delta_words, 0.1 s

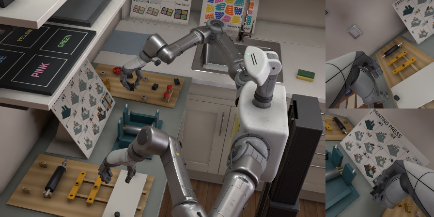R -82 1067 1584, 0 100 1, -98 1 -20, 16, tips 16 35 134, 25 67 135, 6 66 135, -11 65 132. L -89 1022 967, -1 100 0, 98 1 -20, 46, tips 13 -20 134, 25 -82 136, 6 -82 135, -11 -83 131. Base. Camera 1235, 4 60 80, 100 -6 0

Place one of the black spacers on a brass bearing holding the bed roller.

R left 12 up 7 near 58 cw 9 close 15t502527489i498484494m500493498r500496498 L right 0 tipaway 0 open 1t500500500i500500500m500500500r500500500 B500500500
